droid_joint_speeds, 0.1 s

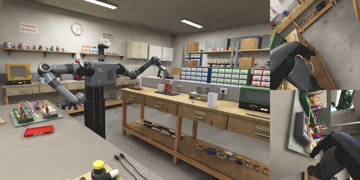R joints -24 94 -36 131 -105 104 -25, 2 -347 82, -67 23 -71, -52 -82 23, 9, tips 17 29 123, 25 65 125, 6 44 75, -13 40 67. L joints -30 65 65 106 86 -92 -12, 331 635 358, 0 0 -100, -100 0 0, 96, tips 17 13 122, 29 -106 123, 6 -107 125, -18 -107 121. Torso joints 754. Base. Camera 1443 -827 503, -72 67 -17, 68 73 2

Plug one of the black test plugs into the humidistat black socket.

[0.00, 0.00, 0.00, 0.00, 0.00, 0.00, 0.00, 0.90, 0.000, 0.000, 0.000, 0.000, 0.000, 0.000, 0.000, 0.000, 0.000, 0.000, 0.000, 0.000, 0.00, 0.00, 0.00, 0.00, 0.00, 0.00, 0.00, 0.00, 0.000, 0.000, 0.000, 0.000, 0.000, 0.000, 0.000, 0.000, 0.000, 0.000, 0.000, 0.000, 0.000, 0.162, 0.000, 0.00]
